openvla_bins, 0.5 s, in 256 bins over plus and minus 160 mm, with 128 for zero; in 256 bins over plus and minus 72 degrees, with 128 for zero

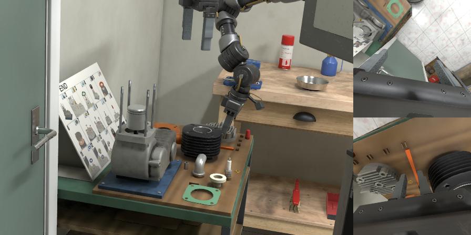R 171 39 2058, -32 88 37, -29 28 -92, 26. L 45 -180 1360, -8 95 31, 34 31 -89, 110. Base. Camera 1542, 8 -95 -31

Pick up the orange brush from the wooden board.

127 144 133 129 125 127 61 128 128 128 128 128 128 255 128 128 128
